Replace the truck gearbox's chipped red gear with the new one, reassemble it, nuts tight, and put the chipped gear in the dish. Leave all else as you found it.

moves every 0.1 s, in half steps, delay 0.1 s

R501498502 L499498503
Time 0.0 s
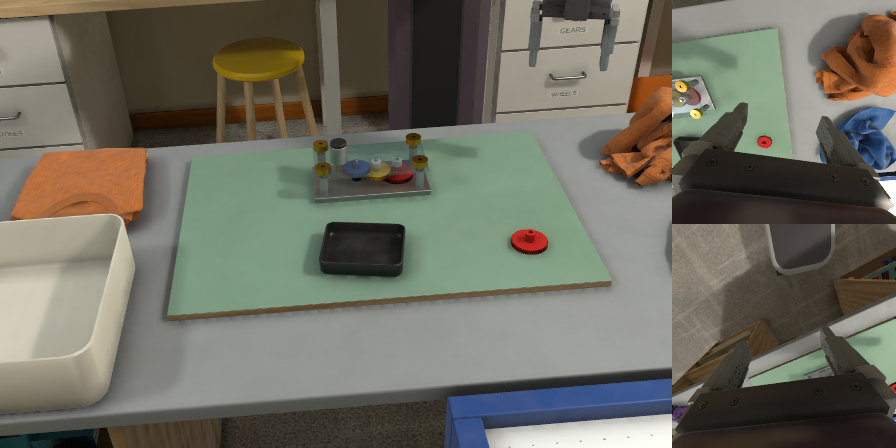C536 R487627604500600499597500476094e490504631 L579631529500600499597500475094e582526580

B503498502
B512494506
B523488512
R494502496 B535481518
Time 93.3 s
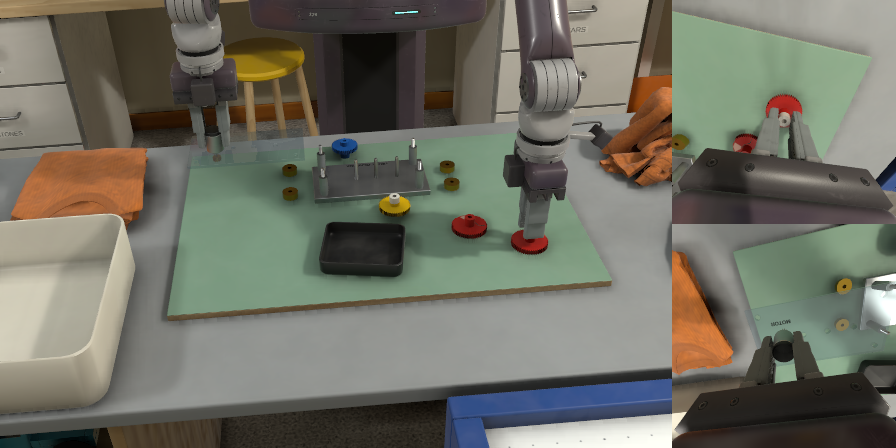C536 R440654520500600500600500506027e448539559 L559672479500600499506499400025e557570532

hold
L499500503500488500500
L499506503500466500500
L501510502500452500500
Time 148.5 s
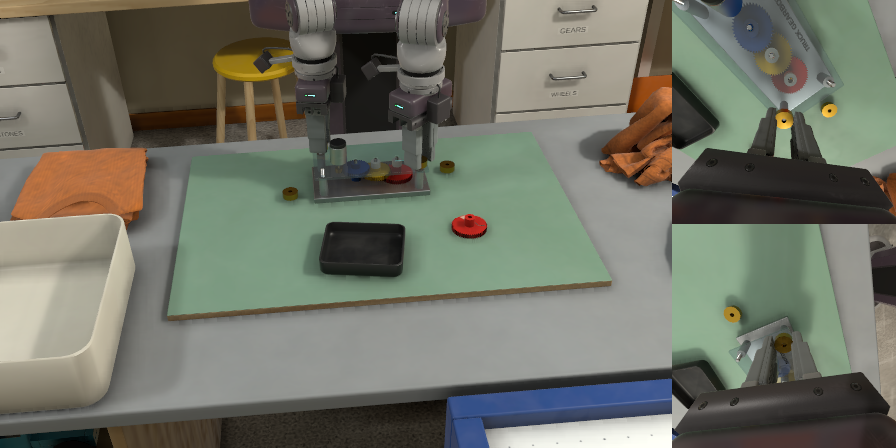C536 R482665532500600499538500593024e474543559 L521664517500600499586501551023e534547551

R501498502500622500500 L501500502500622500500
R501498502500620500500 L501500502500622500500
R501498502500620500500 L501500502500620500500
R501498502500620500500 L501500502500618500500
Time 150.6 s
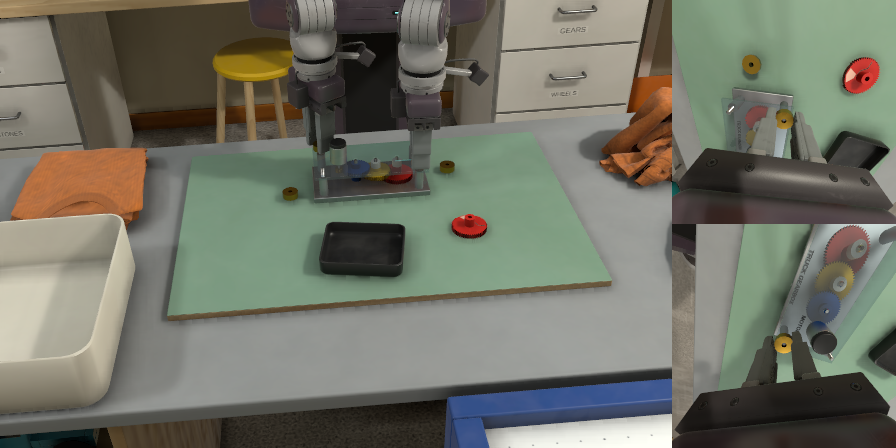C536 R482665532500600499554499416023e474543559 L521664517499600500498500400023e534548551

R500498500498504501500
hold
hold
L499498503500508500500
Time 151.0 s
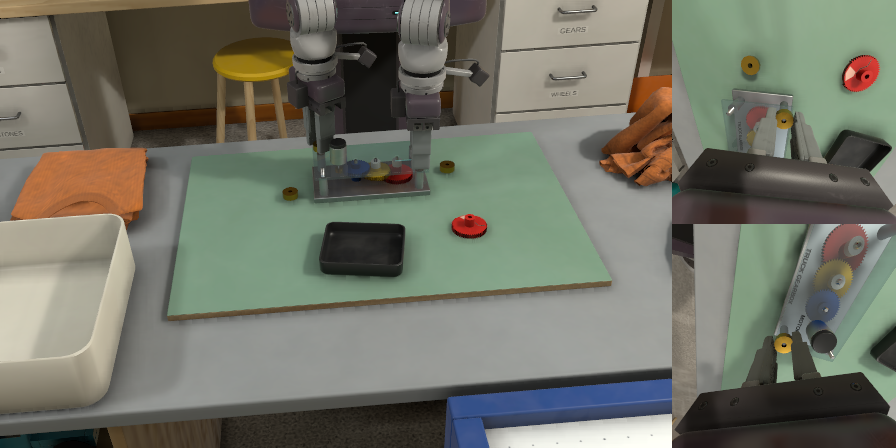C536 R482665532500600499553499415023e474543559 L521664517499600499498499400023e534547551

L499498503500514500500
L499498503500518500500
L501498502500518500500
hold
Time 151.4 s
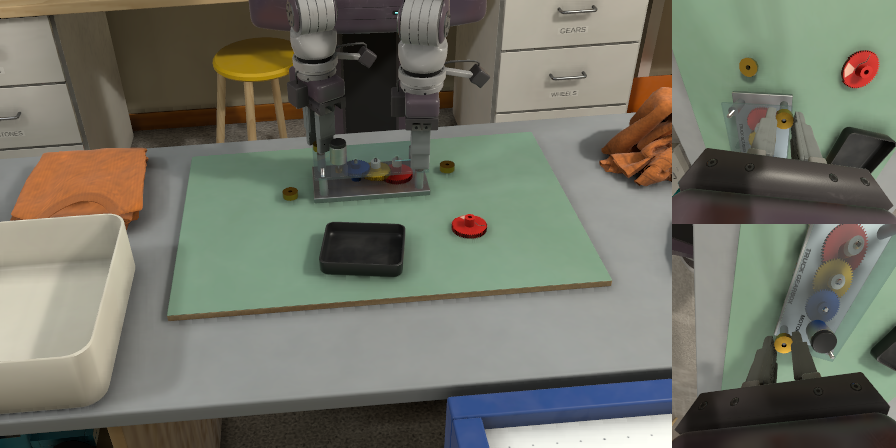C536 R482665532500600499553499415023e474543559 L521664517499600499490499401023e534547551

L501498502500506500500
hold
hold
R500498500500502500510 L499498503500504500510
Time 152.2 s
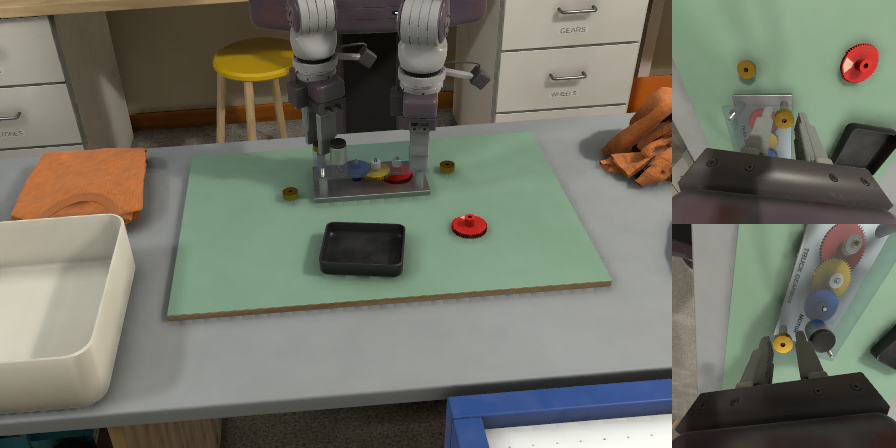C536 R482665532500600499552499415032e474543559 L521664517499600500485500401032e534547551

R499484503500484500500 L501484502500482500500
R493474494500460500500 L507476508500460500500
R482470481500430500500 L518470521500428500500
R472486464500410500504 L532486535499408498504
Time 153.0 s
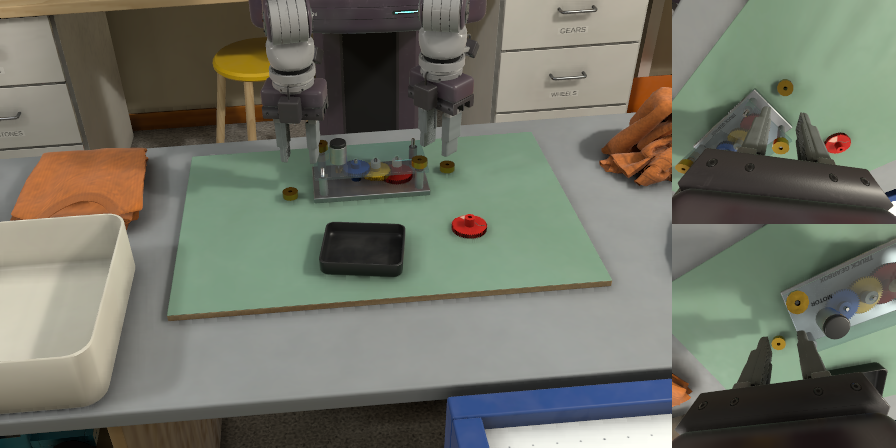C536 R472666518501600500600499501036e467547552 L532666528500600499579500439036e539544555

R481522477497402499500 L520520525502400499500
R490512491498422501500 L509510514500422500500
R495504498498462501500 L502504506500462500500
hold
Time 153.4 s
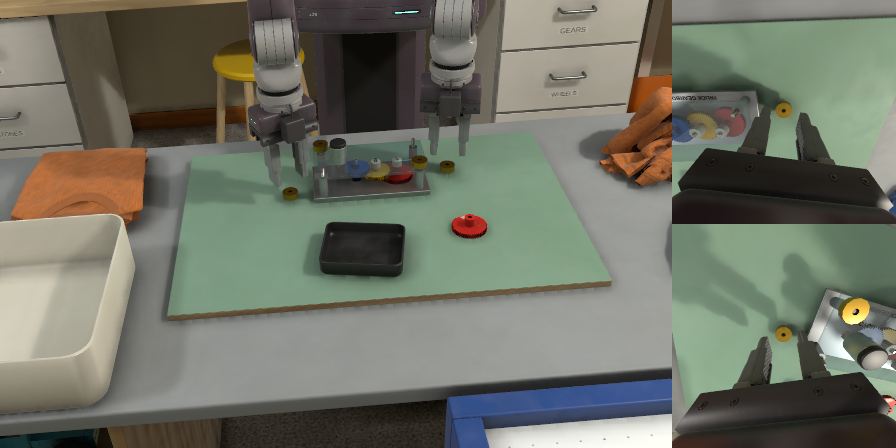C536 R469669515501600500585500552036e465551549 L535669531500600499599500488036e540546554

hold
R501498502500500500500
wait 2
R501516502500460500500 L500514500500460500500
R502532499500426500500 L500530500500426500500
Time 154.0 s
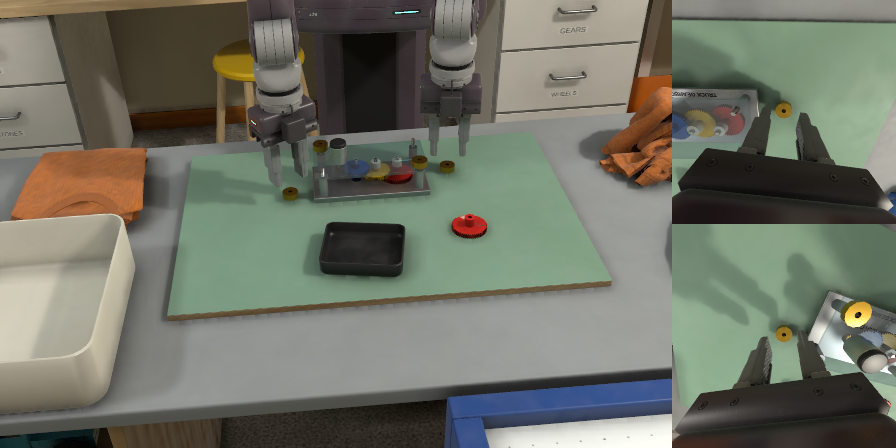C536 R469670515501600500579500562036e465552549 L535670531500600500600500500036e540547553

R502536499500436500500 L500536500498438501500
R501532502498464501500 L499532503498466501500
R499520503498486501500 L500520504500486500500
R501506502498498501483 L501506502500496500483
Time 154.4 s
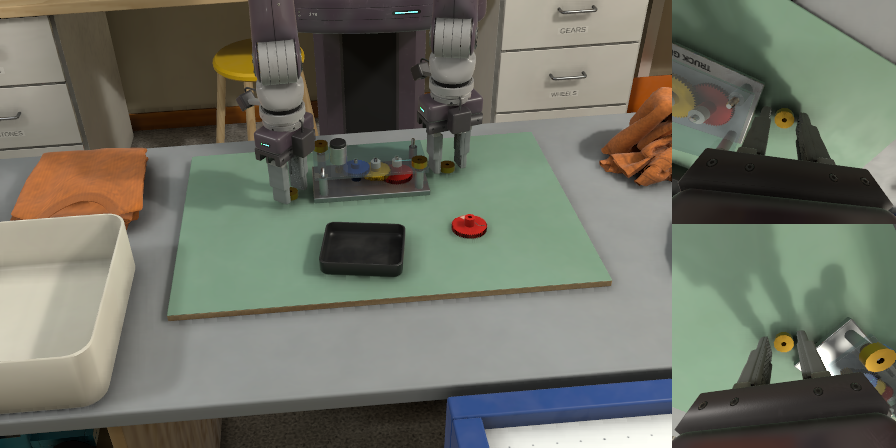C536 R469678515500600500555500583036e466557546 L535677531500600500595500531036e539553549

R501500502500500500500 L500500500
hold
hold
R500496500500498500500
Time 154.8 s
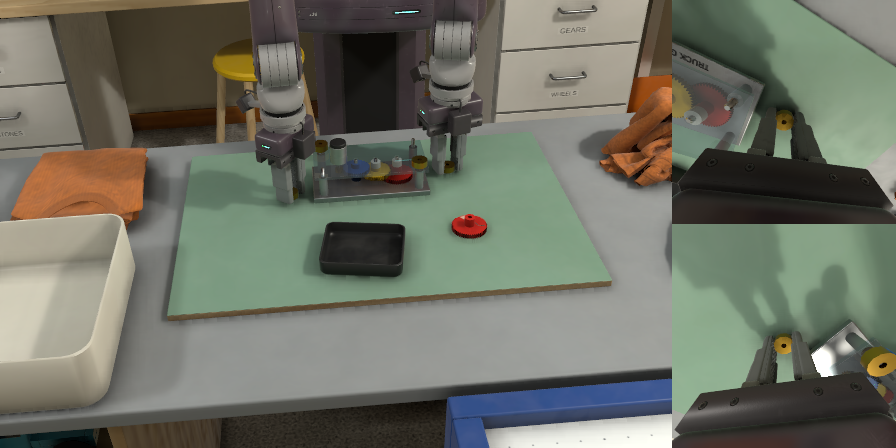C536 R470678515500600500555500583023e466557546 L535677531500600500595501531023e539553549

R500488500498486501500 L501488502500488500500
R498476501498470501500 L501476502500468500500
R499464503500438500500 L501462502500434500500
R501454504500406500500 L499452503500406500500
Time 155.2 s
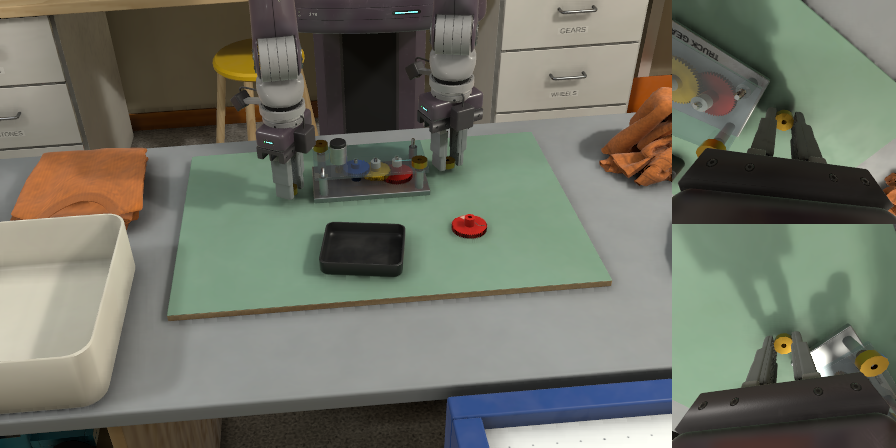C536 R469673515500600499533501595023e466554548 L535673531499600499584501554023e540549551

R509446501500392500500 L489444504500392500500
R520446501500390500500 L477446508500392500500
R536458500500390500500 L462460512502390499500
R550476497500388500500 L450478514502388499500
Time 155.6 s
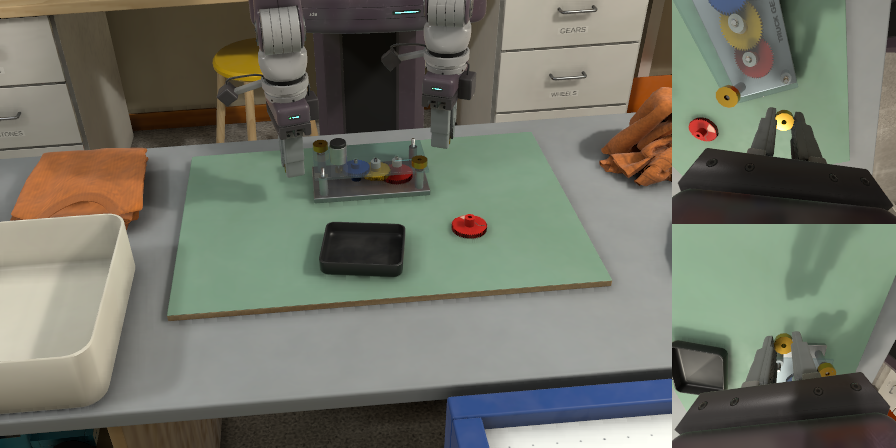C536 R474663515500600499453501588023e468546552 L530662532500600499518501598023e538541558

R548490497502390499500 L452492514500390500500
R540496498502392499500 L459496511500390500500
R527496499499392498500 L471498508501390502500
R517496500499396498500 L481498507498396501500
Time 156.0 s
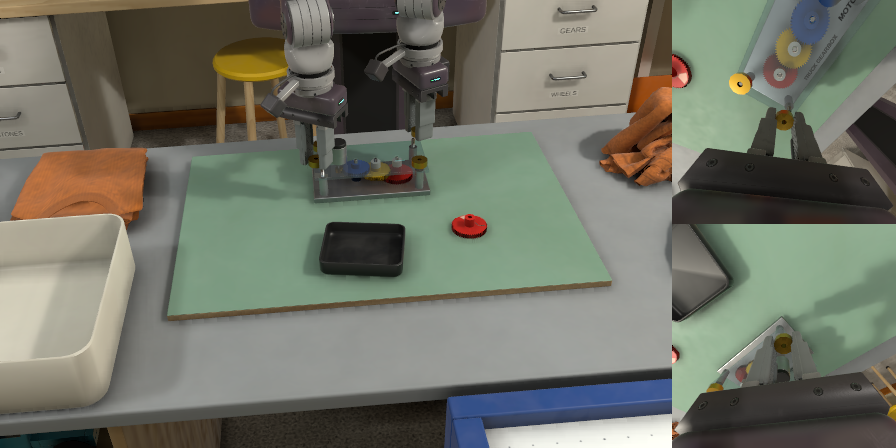C536 R482662514500600500403500526023e473547553 L521661534500600500441500581023e533540560

R507498502499434498500 L491498505498436501500
L497498503500478500500
L501500502
hold
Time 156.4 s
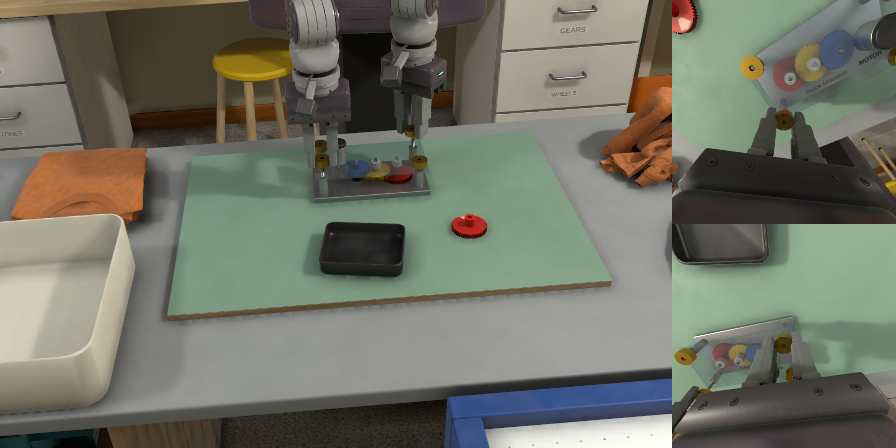C536 R483662514501600500400501497023e473547553 L520661535500600500420500560023e532540560

hold
R501502502 L501502502
R499506503 L503504501
R499508503 L503508501
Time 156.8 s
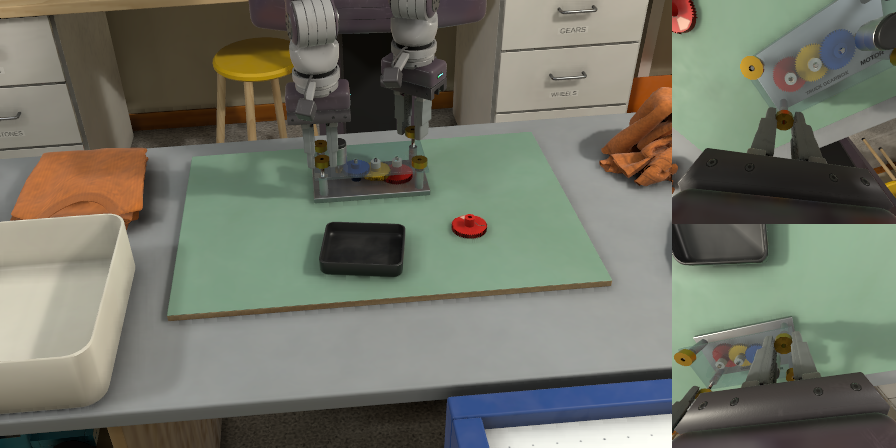C536 R483663514501600500400501498023e473547552 L520662535500600500420500561023e532541560

R501508502 L501510502
R501508502 L499510503
R501506502 L498506501
L500502500
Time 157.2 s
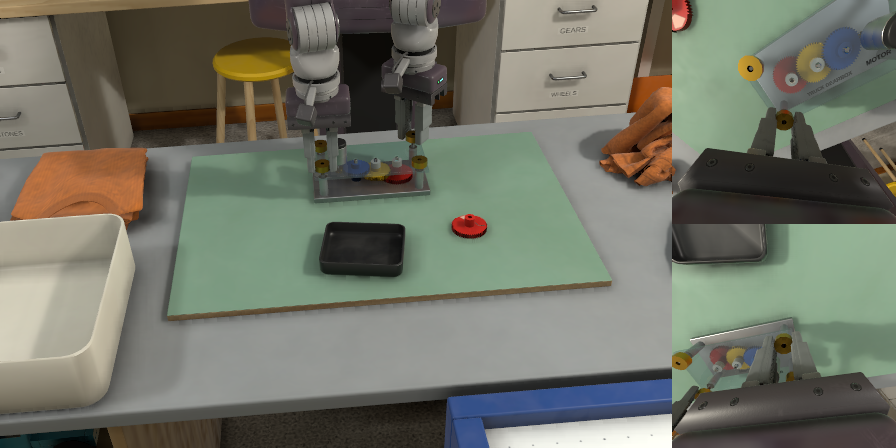C536 R483665514501600500400501498023e473549552 L520664535500600500420500561023e531542558

hold
hold
R501498502498548501500 L500500500498550501500
R501498502499598503500 L500500500498600501500
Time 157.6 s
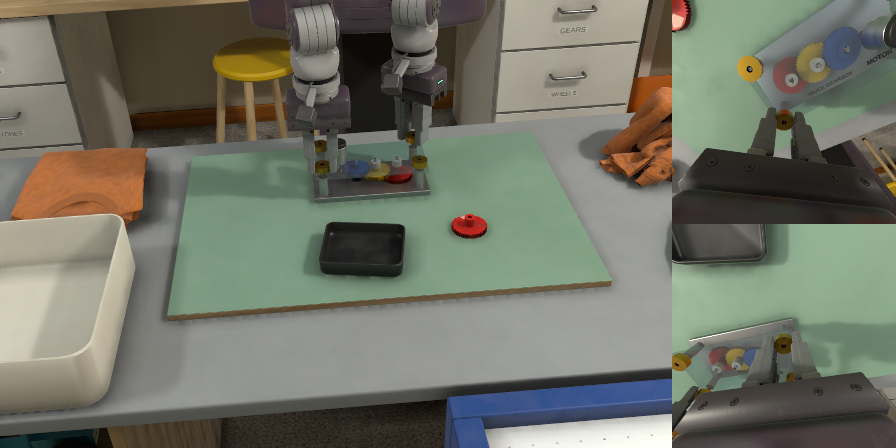C536 R483665514501600499401501511023e474549552 L520664535500600500429500571023e531542558

R501498502501620502500 L500500500500618500500
R499498503500620500500 L500500500500620500500
R499498503500620500500 L500500500500622500500
R499498503500620500500 L500500500500620500500
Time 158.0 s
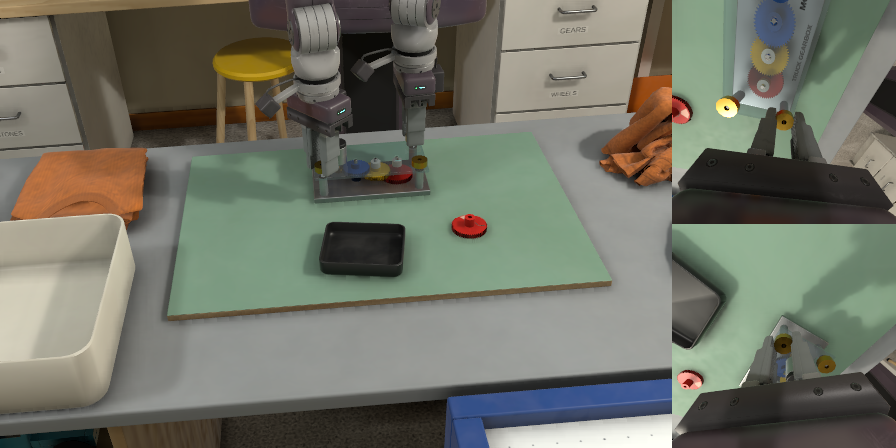C536 R483665514500600499446501584023e474549552 L520664535500600499509500600023e531542558

R499498503500622500500 L500500500500622500500
R499498503500620500500 L500500500500622500500
R499498503500622500500 L500500500500622500500
R499498503500622500500 L500500500500622500500
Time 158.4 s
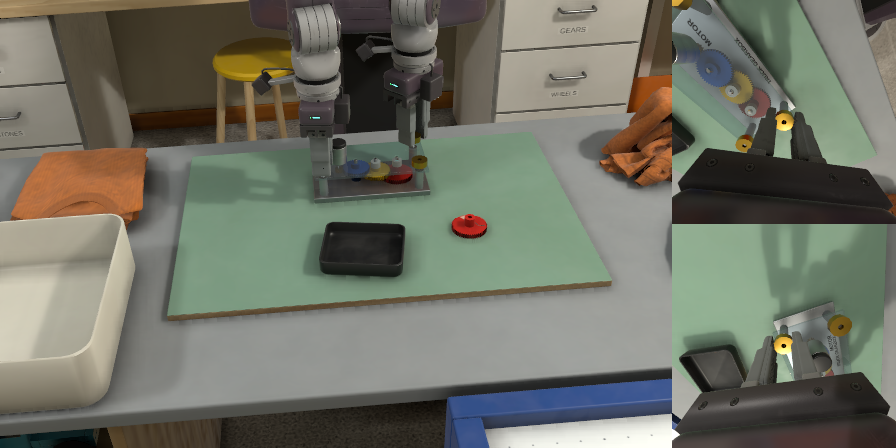C536 R483665514500600499533501594023e474549552 L520664535500600499584501554023e531542558

R499498503500620500500 L500500500500622500500
R499498503500620500500 L500500500500622500500
R500498504500620500500 L500500500500622500500
R500498504500620500500 L500500500500622500500
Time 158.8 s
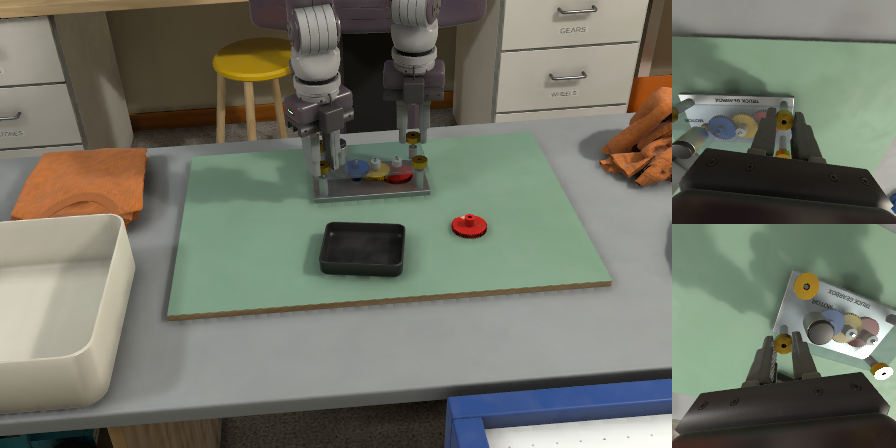C536 R483665514500600499594500534023e474549552 L520664535500600499595500468023e531542558

R500498504500620500500 L500500500500620500500
R500498504500622500500 L500500500500622500500
R500498504500620500500 L500500500500622500500
R501498504500620500500 L500500500500620500500
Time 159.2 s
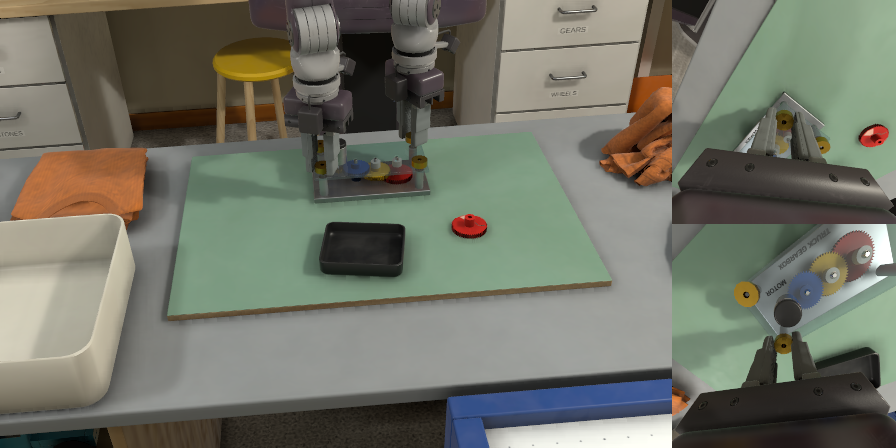C536 R483665514500600499585499447023e474549552 L520664535500600499533500406023e531542558

R501498504500620500500 L500500500500620500500
R501498504500622500500 L500500500500622500500
R501500504500620500500 L500500500498620501500
R501500504500620500500 L500500500498622501500
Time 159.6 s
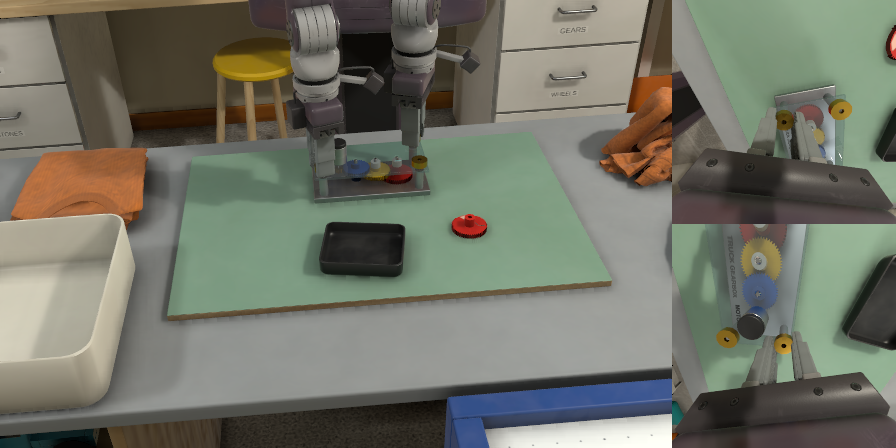C536 R483665514500600499512499401023e474549552 L520664535500600499448499415023e531542558

R501500502500620500500 L500500500500622500500
R501500502500620500500 L500500500500620500500
R501500502500622500500e499502498 L500500500500622500500e504504505
R501500502500612500510 L500500500500614500510
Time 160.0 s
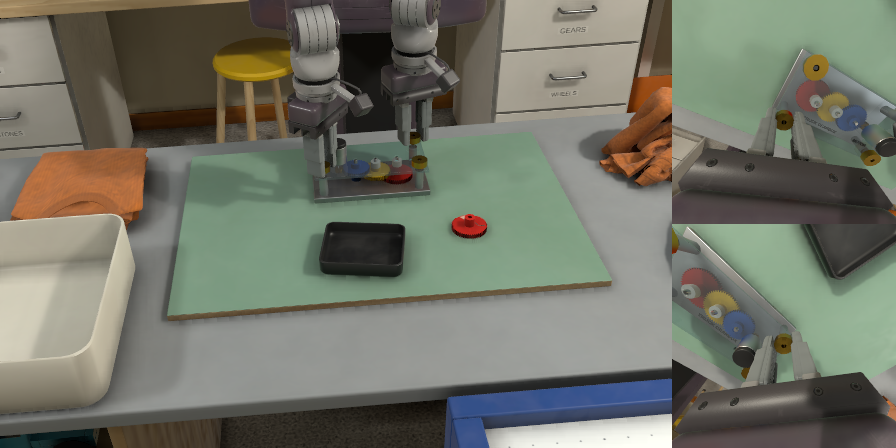C536 R483665514500600500430500429023e474549552 L520664535500600500401500487023e531543558

R501500502500570500509 L500500500500572500509
R501500502500526500500 L501500502500526500500
R501498502
R501496502500492500500 L501498502498492501500
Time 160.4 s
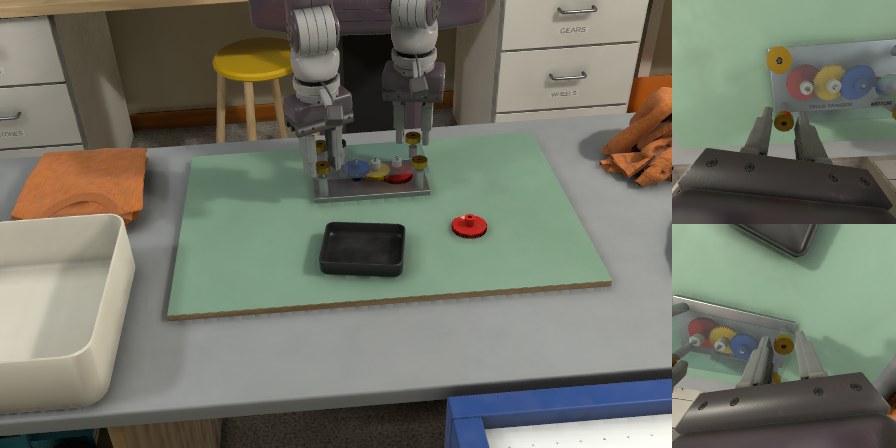C536 R483665514500600500411500454032e474549552 L520665534500600500402500520032e531543559

R501494502500450500500 L501496502498450501500
R500494500498404501500 L501494502500404500500
R501494502500382500500 L499494503500382500500
R501496502500378500500 L499496503500380500500
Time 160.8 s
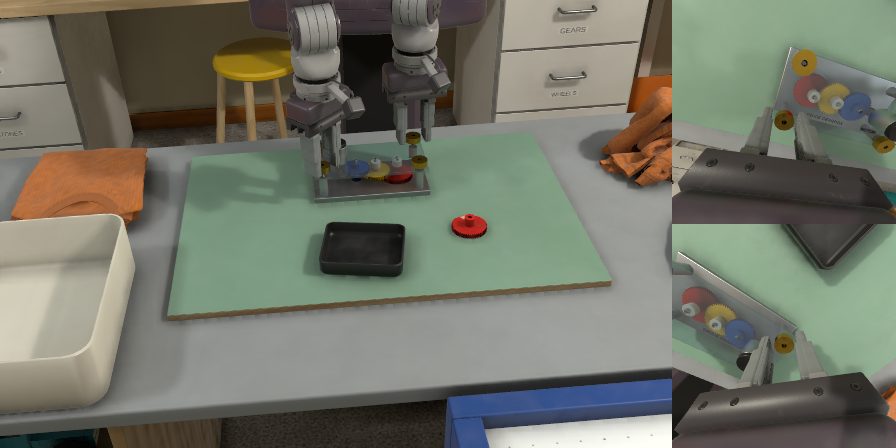C536 R483664514500600500451500413032e474549552 L520664534500600499408499462032e532542559

R501498502499380498500 L501498502500380500500
R499498503500380500500 L501498502500378500500
R498498501500380500500 L500498500500380500500
R501498502500378500500 L501500502500380500500
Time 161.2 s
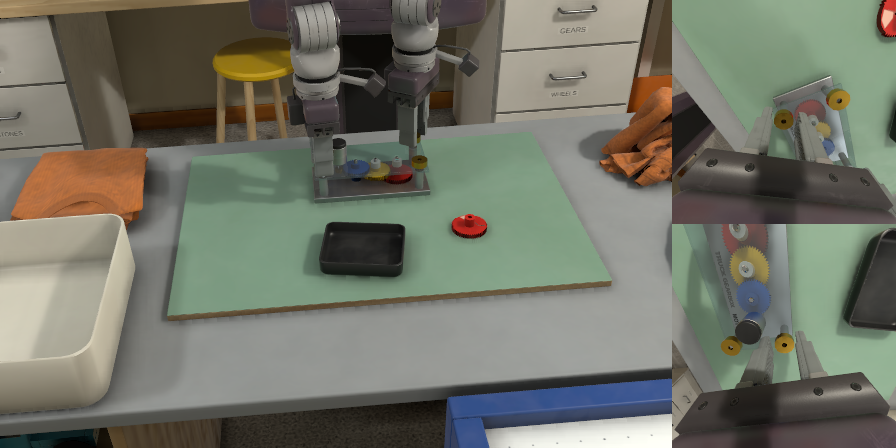C536 R483664514500600499537499407032e473548552 L520664534500600499471499404032e532542559

R501498502500378500500 L501500502500378500500
R501498502500378500500 L499498503500378500500
R499498503500382500500 L499498503500382500500
R499500503500380500500 L501498502500380500500
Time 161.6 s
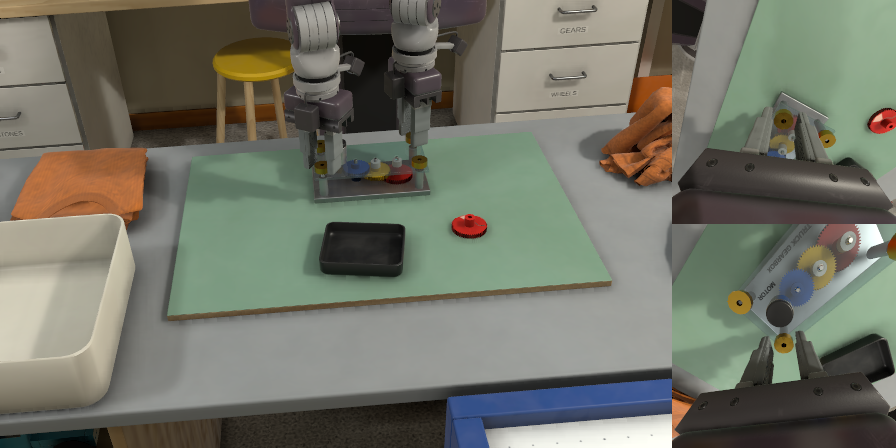C536 R483664514500600499596499471032e473548552 L520664535500600499557500418032e532542559

R501500502500378500500 L501498502500378500500
R501498502500380500500 L500498500500378500500
R501498502500380500500 L498498501500380500500
R499498503500378500500 L499498503500380500500
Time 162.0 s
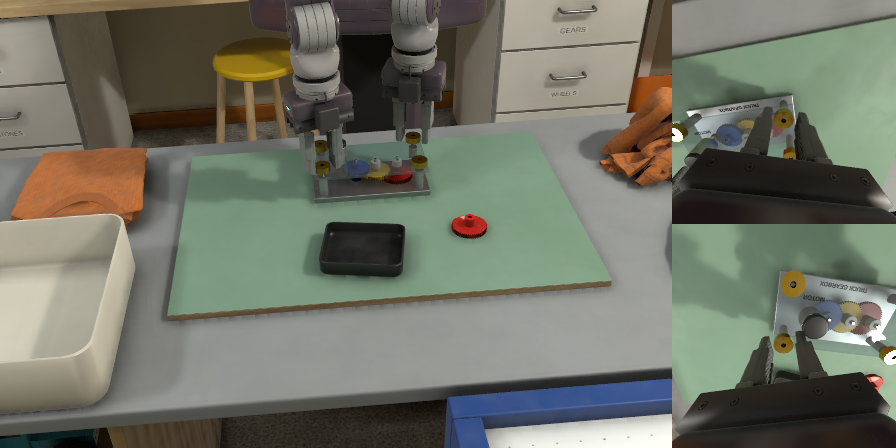C536 R483664514501600499582500558032e473549552 L520664534500600499600500494032e532542559

R499498503500382500500 L501498502500382500500
R498498501500380500500 L501500502500378500500
R500500500500380500500 L501500502500380500500
R501502502498380501500 L501502502498382501500
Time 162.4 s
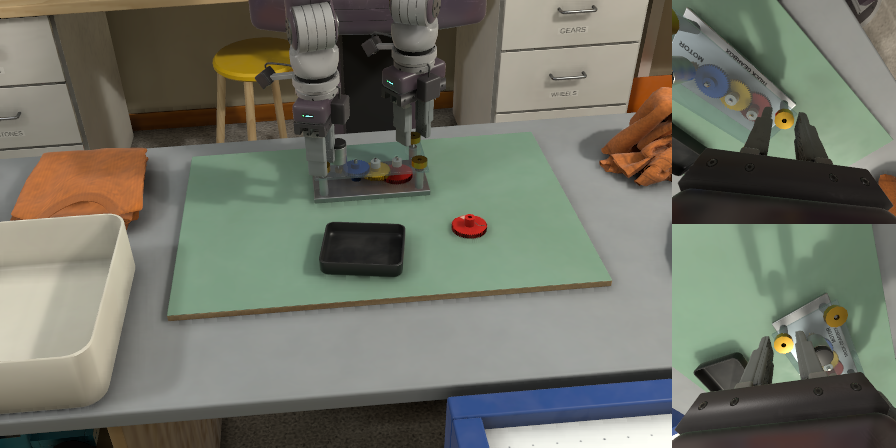C536 R483664514501600500507500600032e473549552 L520664534500600500567500574032e532542559

R501502502498378501500 L501502502498380501500
R501500502500380500500 L499500503500380500500
R501500502500380500500 L499500503500378500500
R499498503500390500487 L500500500500388500487
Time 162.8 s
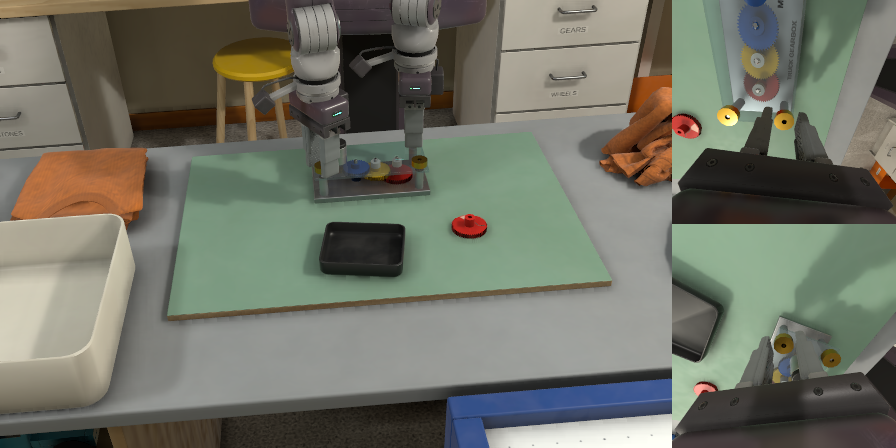C536 R483665514500600500426500567032e474549552 L520664535500600499484500599032e532543559

R499498503500430500500 L501498502500430500500
R501498502500474500500 L501498502500474500500
hold
R501498502500500500494
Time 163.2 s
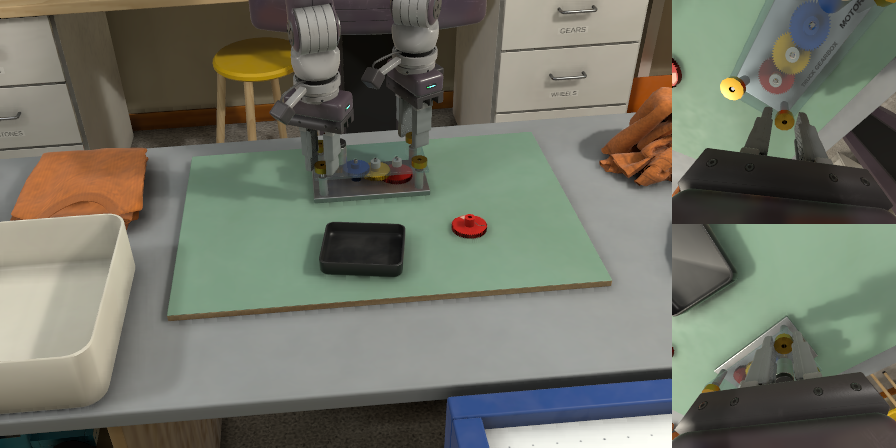C536 R483665514500600500409500541025e474549552 L520664535500600500454500589025e532543559

hold
R501498502500508500500 L500498500500508500500
R501498502500550500500 L498498501498550501494
R501498502500596500500 L498498501498596501500
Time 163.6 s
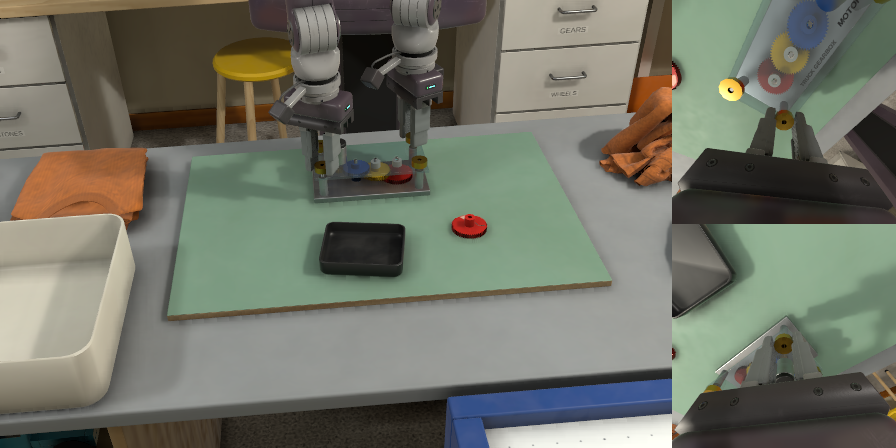C536 R483665514500600500416500554025e474549552 L520664535500600500468500595025e532543559

R501498502500616500500 L498498501500616500500
R501498502500618500500 L498498501500620500500
R501498502500620500500 L499498503500622500500
R501498502500622500500 L499498503500622500500
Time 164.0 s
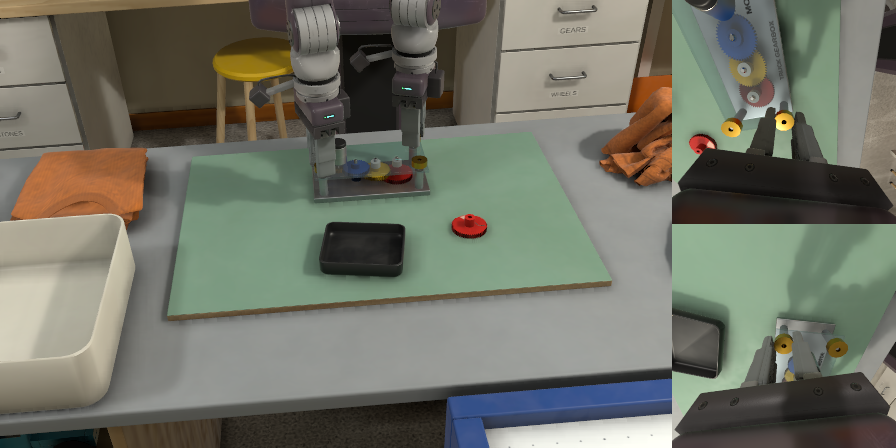C536 R483665514500600500488500599025e473549552 L520664535500600499553501585025e531543559

R501498502500620500500 L499498503500620500500
R501498502500620500500 L501498502500620500500
R501498502500622500500 L501498502500622500500
R501498502500620500500 L501498502500620500500
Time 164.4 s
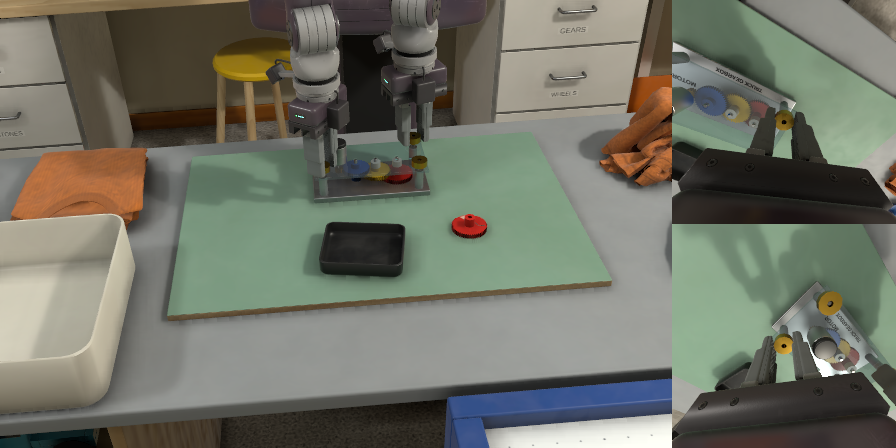C536 R483665514501600500570500571025e473549552 L520665534500600499599500513025e531543559

R501498502500622500500 L501498502500622500500
R501498502500618500500 L501498502500620500500
R501498502500620500500 L501498502500622500500
R501498502500622500500 L501498502500622500500
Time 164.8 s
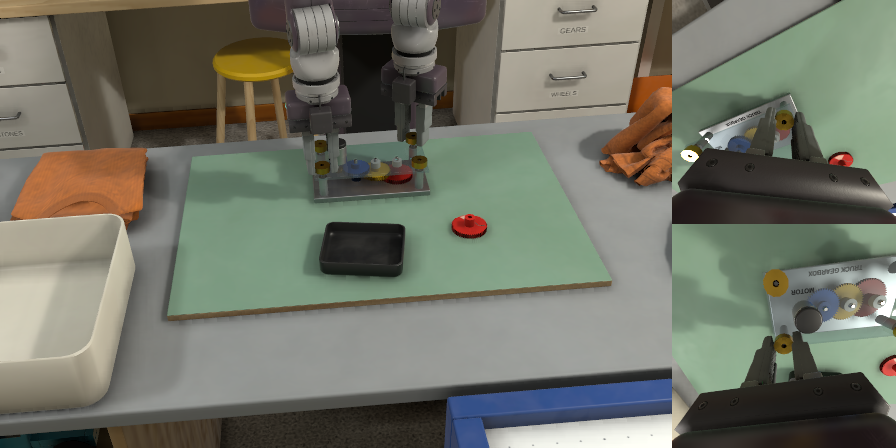C536 R483665514501600499599499489025e473549552 L520665534500600499571500429025e531543559

R501498502500620500500 L501498502500618500500
R501498502500620500500 L501498502500622500500
R501498502500620500500 L501498502500620500500
R501498502500620500500 L501498502500618500500
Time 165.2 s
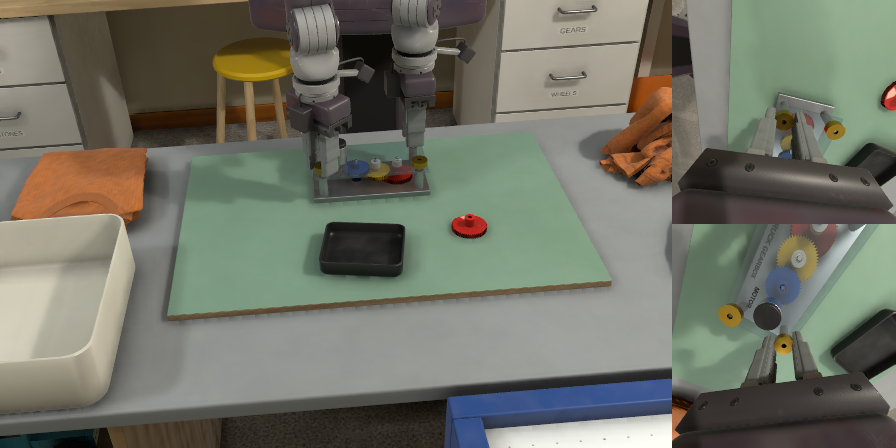C536 R483665514500600499554499416025e473549552 L520665535499600499489499401025e531543559

R501498502500620500500 L501498502500620500500
R501498502500618500500 L501498502500620500500
R501498502500620500500 L501498502500620500500
R501498502500620500500 L500498500500620500500
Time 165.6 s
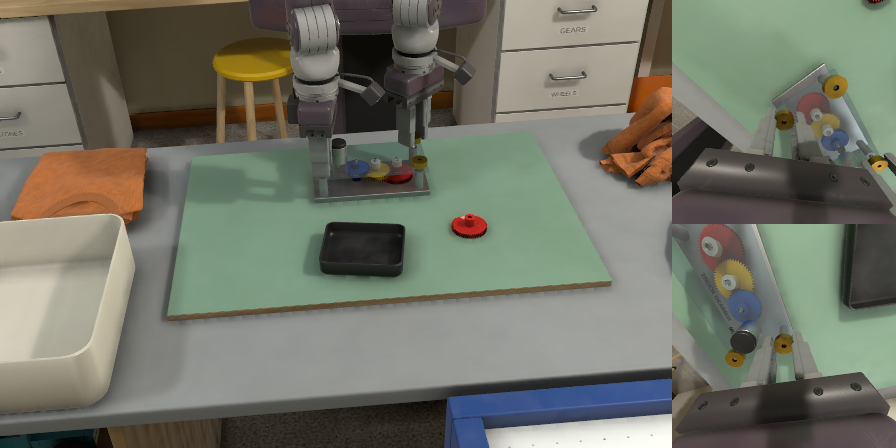C536 R483665514500600499468499405025e474549552 L520665535499600500416499445025e532543558

R501498502500622500500 L500498500500622500500
R501498502500612500500 L500498500498612501500
R501498502500570500500 L500498500498570501500
R501498502500526500500 L500498500500526500500
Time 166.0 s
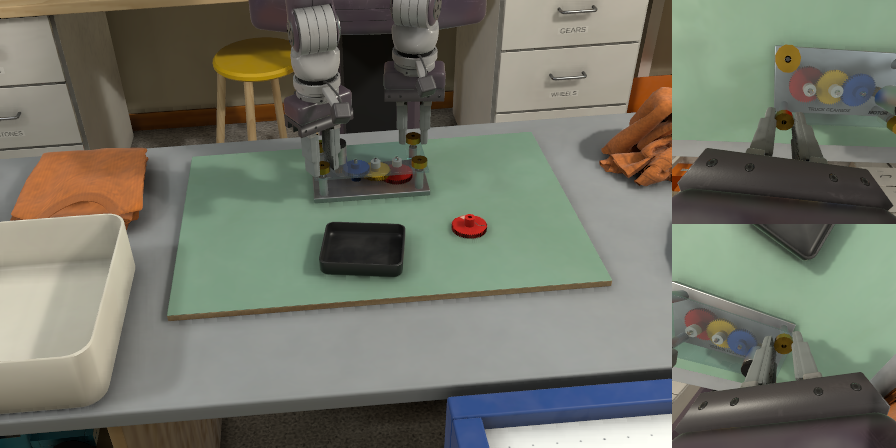C536 R483665514500600499412500452025e474549552 L520665535499600500402499517025e532543559

hold
hold
R501498502500500500510 L500498500498500501510
R501498502500500500507 L500498500498500501507
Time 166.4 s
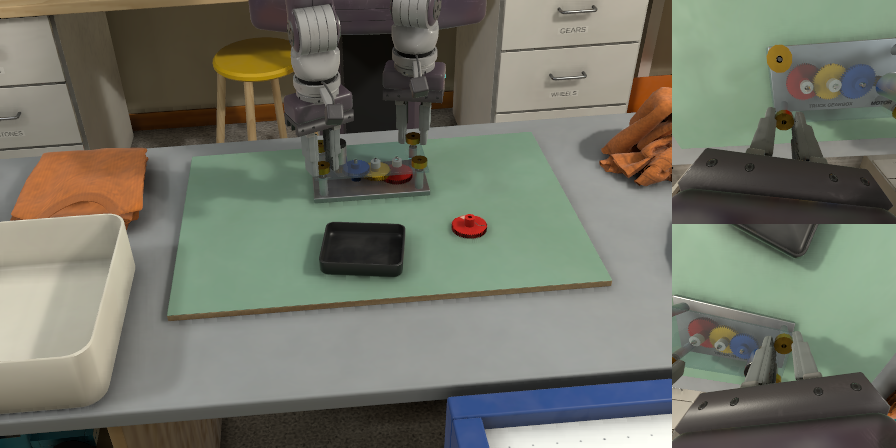C536 R483665514500600499411500454025e474549552 L520665535499600500402499520030e532543558

hold
hold
R501498502500490500500 L500498504500490500500
R501496502500450500500 L499496503500450500500
